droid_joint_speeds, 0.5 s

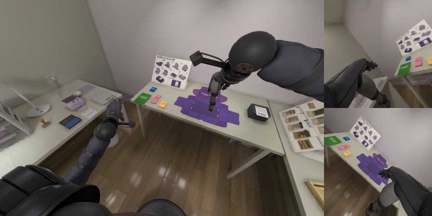R joints 104 30 -79 112 71 -97 79, 504 -56 415, 0 0 -100, 100 0 0, 96, tips 15 -12 123, 21 106 124, 4 106 125, -13 107 122, -28 104 102. L joints -12 27 8 130 -16 -54 42, 498 398 216, 59 27 -76, -69 -32 -65, 96, tips 15 12 123, 21 -106 124, 4 -106 125, -13 -107 122, -28 -104 102. Torso joints 743. Base. Head 18 44. Camera 127 26 679, 69 22 -69, 31 -95 0

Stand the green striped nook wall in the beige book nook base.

[0.00, 0.01, 0.00, 0.00, 0.00, 0.00, -0.01, 0.00, 0.000, 0.000, 0.000, 0.000, 0.000, 0.000, 0.000, 0.000, 0.000, 0.000, 0.000, 0.000, 0.000, 0.000, 0.000, 0.01, 0.00, -0.01, 0.00, 0.00, -0.01, 0.00, 0.00, 0.000, 0.000, 0.000, 0.000, 0.000, 0.000, 0.000, 0.000, 0.000, 0.000, 0.000, 0.000, 0.000, 0.000, 0.000, 0.000, 0.072, -0.004, -0.257, 0.00, 0.00]
